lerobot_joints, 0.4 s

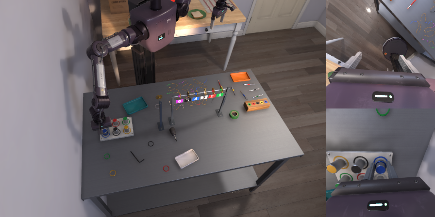R joints -21 107 -20 65 -57 32 103, 315 -710 895, 0 0 -100, -48 -88 0, 34. L joints 13 138 11 126 -76 52 132, 331 330 1168, 0 0 -100, 0 -100 0, 110. Torso joints 723. Base. Camera 1053 -962 2068, -42 43 -80, 72 70 0
{"right_j1.pos": -21.4, "right_j2.pos": 107.2, "right_j3.pos": -19.8, "right_j4.pos": 64.9, "right_j5.pos": -56.6, "right_j6.pos": 31.6, "right_j7.pos": 103.4, "right_grip.pos": 31, "left_j1.pos": 13.0, "left_j2.pos": 138.3, "left_j3.pos": 11.0, "left_j4.pos": 125.8, "left_j5.pos": -76.1, "left_j6.pos": 52.4, "left_j7.pos": 131.7, "left_grip.pos": 100, "t1.pos": 722.5, "forward.pos": 0.0, "left.pos": 0.0, "turn_left.pos": 0.0}

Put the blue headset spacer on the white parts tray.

{"right_j1.pos": -19.1, "right_j2.pos": 108.1, "right_j3.pos": -21.3, "right_j4.pos": 65.4, "right_j5.pos": -57.9, "right_j6.pos": 31.9, "right_j7.pos": 102.9, "right_grip.pos": 21, "left_j1.pos": 13.1, "left_j2.pos": 138.3, "left_j3.pos": 11.0, "left_j4.pos": 125.8, "left_j5.pos": -76.1, "left_j6.pos": 52.4, "left_j7.pos": 131.8, "left_grip.pos": 100, "t1.pos": 722.5, "forward.pos": 0.0, "left.pos": -0.1, "turn_left.pos": 0.0}
